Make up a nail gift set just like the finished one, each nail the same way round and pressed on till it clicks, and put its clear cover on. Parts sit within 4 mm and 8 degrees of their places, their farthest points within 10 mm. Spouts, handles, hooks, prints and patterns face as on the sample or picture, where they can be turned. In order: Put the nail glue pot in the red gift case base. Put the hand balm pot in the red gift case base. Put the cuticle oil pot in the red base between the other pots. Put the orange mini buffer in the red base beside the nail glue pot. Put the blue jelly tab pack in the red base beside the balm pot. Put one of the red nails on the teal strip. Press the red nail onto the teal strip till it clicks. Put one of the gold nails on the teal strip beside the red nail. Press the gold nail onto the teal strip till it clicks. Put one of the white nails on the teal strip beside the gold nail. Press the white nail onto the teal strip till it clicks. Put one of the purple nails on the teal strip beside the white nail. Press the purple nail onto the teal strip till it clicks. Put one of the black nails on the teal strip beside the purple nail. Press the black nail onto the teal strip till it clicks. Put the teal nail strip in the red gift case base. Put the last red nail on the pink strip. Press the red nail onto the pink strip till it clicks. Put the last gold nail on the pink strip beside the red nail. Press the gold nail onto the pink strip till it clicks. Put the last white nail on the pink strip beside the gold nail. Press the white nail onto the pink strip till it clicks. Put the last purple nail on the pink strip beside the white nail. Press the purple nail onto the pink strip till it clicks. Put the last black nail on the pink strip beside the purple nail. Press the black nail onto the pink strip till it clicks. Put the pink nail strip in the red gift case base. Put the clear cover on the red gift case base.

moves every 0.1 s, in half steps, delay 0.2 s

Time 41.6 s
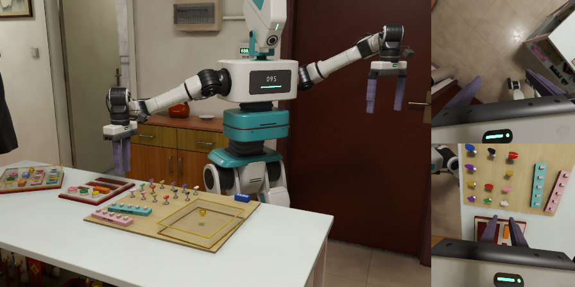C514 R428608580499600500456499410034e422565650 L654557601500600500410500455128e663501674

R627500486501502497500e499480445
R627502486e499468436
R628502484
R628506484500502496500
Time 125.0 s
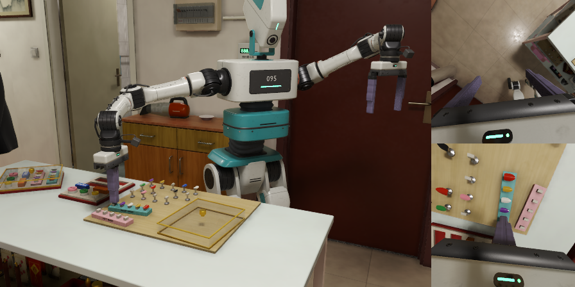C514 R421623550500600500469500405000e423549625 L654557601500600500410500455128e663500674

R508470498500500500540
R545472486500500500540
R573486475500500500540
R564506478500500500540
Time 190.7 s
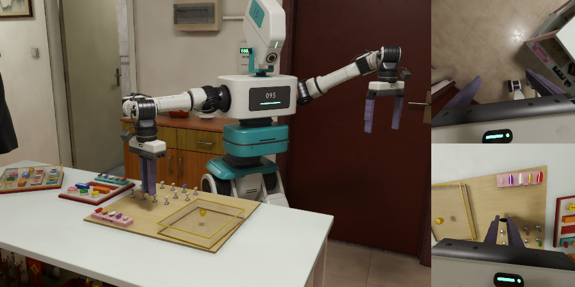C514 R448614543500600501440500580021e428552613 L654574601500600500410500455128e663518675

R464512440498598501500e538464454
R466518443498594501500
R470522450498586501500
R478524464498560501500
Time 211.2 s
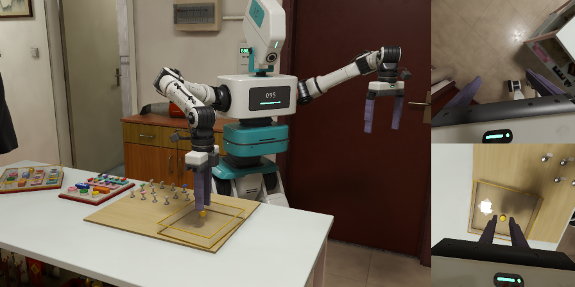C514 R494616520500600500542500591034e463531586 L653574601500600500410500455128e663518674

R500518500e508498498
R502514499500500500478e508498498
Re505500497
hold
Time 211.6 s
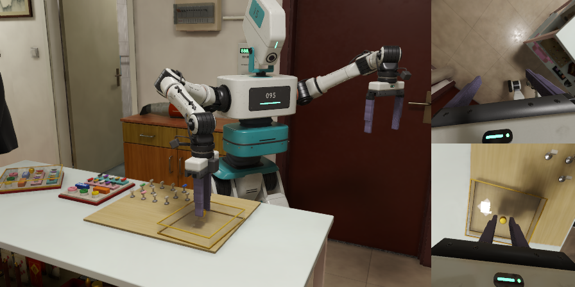C514 R494620520500600500542500591034e464531585 L654574601500600500410500455128e663518674

R500500500
hold
hold
hold
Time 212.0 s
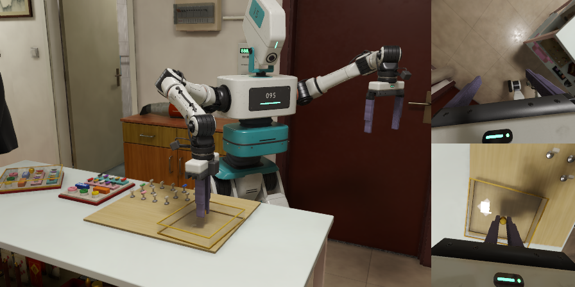C514 R494620520500600500542500591019e465531585 L653574601500600500410500455128e663518674

Re505492502
R500500500500500500490e512484500
Re513482502
R500490500
R500474500
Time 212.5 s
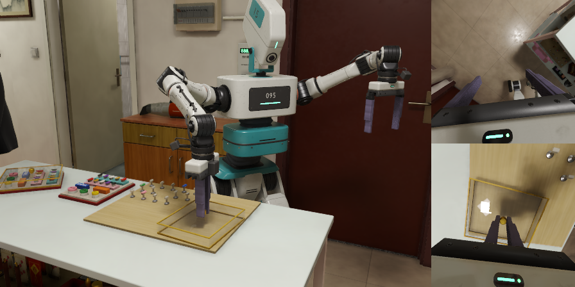C514 R494620520500600500542500591019e467528585 L653574601500600500410500455128e663518674

R498444501
R497412502
R472412520
R437434547500498500500
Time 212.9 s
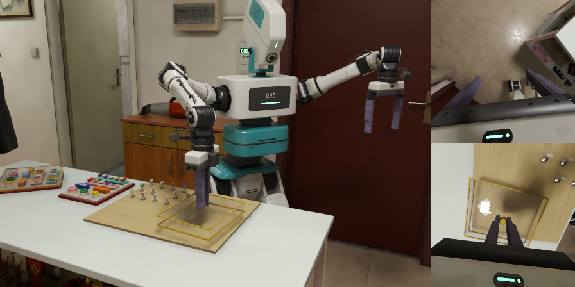C514 R493609520500600500542500591019e466524588 L653574601500600500410500455128e663518674

R411458566e413476569
R404474574502498499500e409490576
R407484572503498501500
R412490567
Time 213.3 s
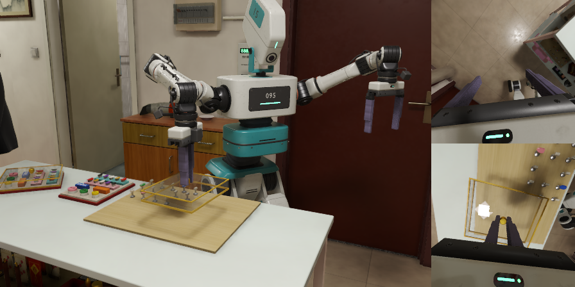C514 R476598533501600499541501591019e448519602 L653574601500600500410500455128e663518674

R416492563501498502500
R423494559501496502500e446522564
R426496557e470486565
R418496562504498503500e478470572
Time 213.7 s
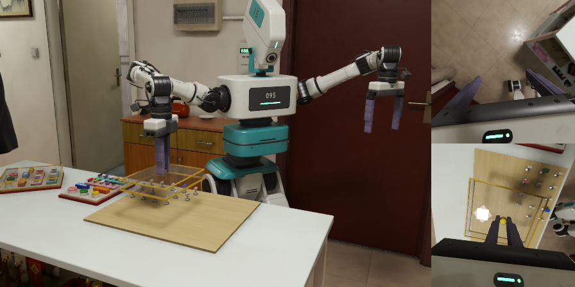C514 R458596546501600499539501592019e431526617 L653574601500600500410500455128e663518674

R405496569e480470580
R399498574501498502500e485472584
R399500574501498502500e491476583
R400502576501498502500e494482576
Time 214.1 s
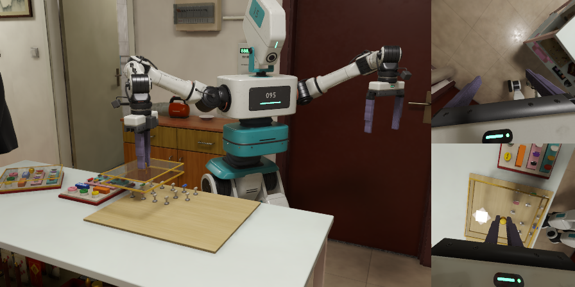C514 R439596561501600499537500593019e427520635 L653574601500600500410500455128e663518674

R399502574501498502500e496488571
R399506574501498502500e498494563
R401508573501498502500
R403512572501498502500
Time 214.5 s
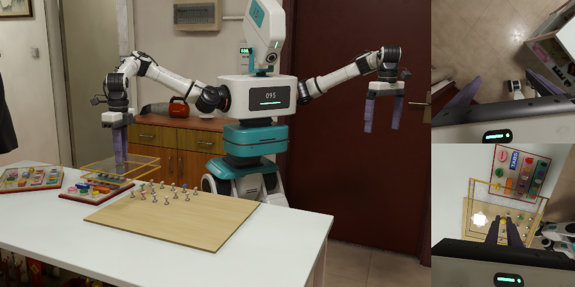C514 R414597579500600499535500594019e426518651 L653574601500600500410500455128e663518674

R403518572
R419540561503498501500
R449568540
R476574518
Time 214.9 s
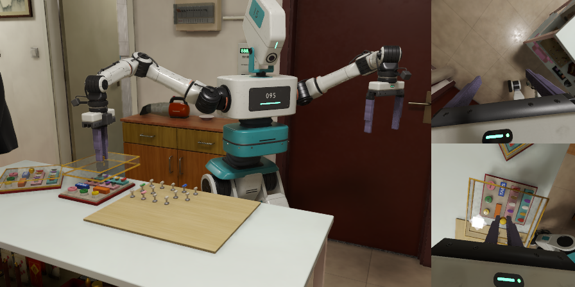C514 R397602593501600500534500594019e425521661 L653574601500600500410500455128e663518674

R491556505
R500530500
R502510499
hold
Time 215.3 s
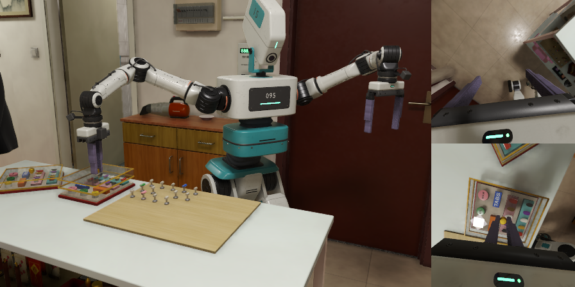C514 R394615595500600501534499594019e423525660 L653574601500600500410500455128e663518674

hold
R500502500
R500506500
R501510497
R501514497
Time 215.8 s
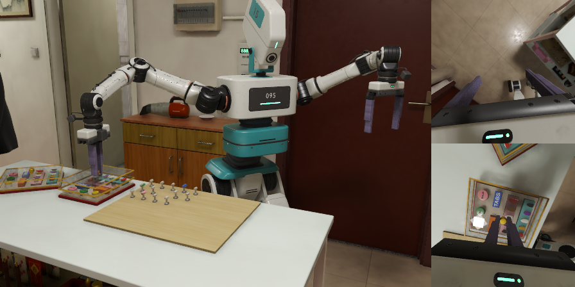C514 R394615595500600501534499594019e423525660 L653574601500600500410500455128e663518674

R500516500
R500514500
R500512500
R500510500
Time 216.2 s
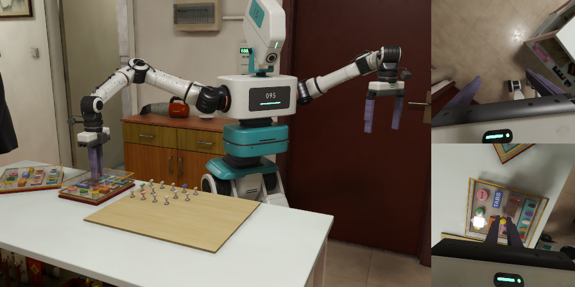C514 R394619595500600501534499594019e422526659 L653574601500600500410500455128e663518674

hold
R501504502500500500500
hold
hold
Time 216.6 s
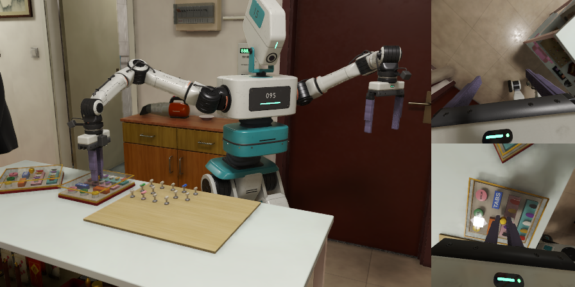C514 R394620595500600500534500594019e422526659 L654574601500600500410500455128e663518674

R501504502500500500513
hold
hold
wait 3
R500492500
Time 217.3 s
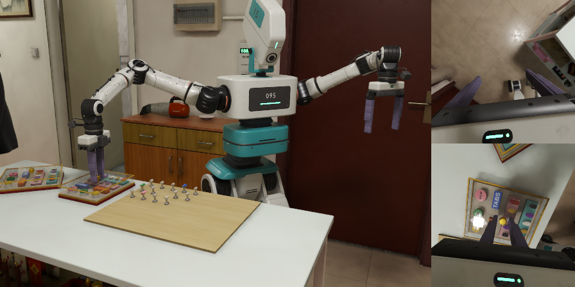C514 R394621595500600500534500594032e422526659 L653574601500600500410500455128e663518674

R500482500
R500466500500500500528
R500450500
R500434500
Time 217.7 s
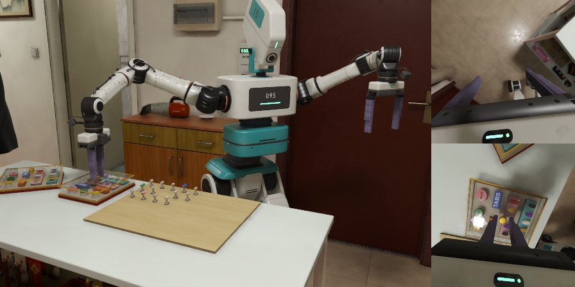C514 R394617595500600500534500594032e423525660 L653574601500600500410500455128e663518674

R500420500
R500416500
R500424500
R500442500
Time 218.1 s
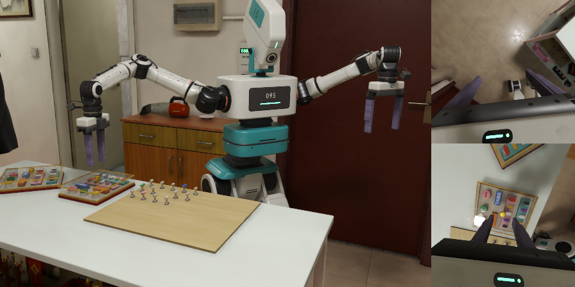C514 R394600595500600500534500594060e425520662 L653574601500600500410500455128e663518674

R500464500
R500480500
hold
hold
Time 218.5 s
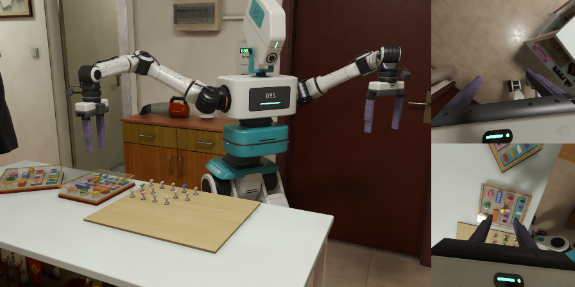C514 R394590595500600500534500594060e427517662 L653574601500600500410500455128e663518674

hold
hold
hold
hold
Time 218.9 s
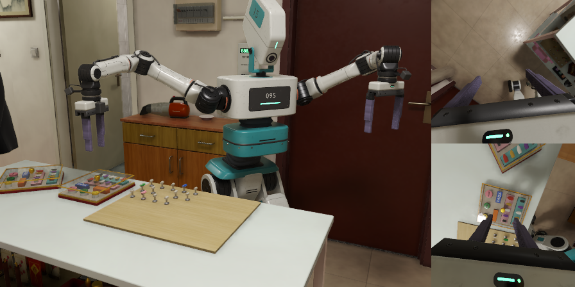C514 R394591595500600500534500594060e427517662 L653574601500600500410500455128e663518674

hold
hold
hold
hold
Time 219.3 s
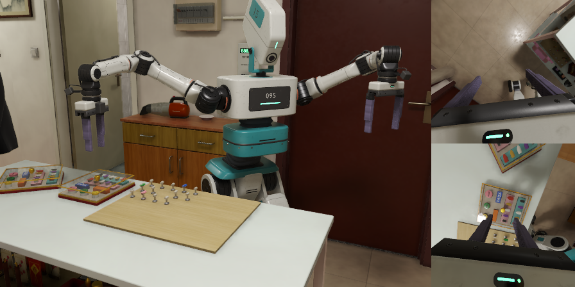C514 R394591595500600500534500594060e427517662 L653574601500600500410500455128e663518674

done
